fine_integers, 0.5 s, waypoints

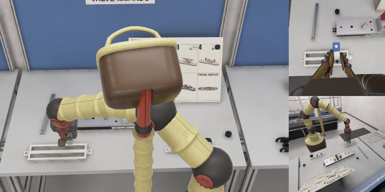R 441 441 101, 37 -2 -93, -5 -100 0, 21. Base. Camera -616 262 1386, 69 -8 -72, -10 -99 1
44108,44078,10083,30796,-805,5862,2124,0,0,0

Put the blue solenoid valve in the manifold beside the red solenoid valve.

55367,27343,11785,30748,-830,5889,1377,13,16,2
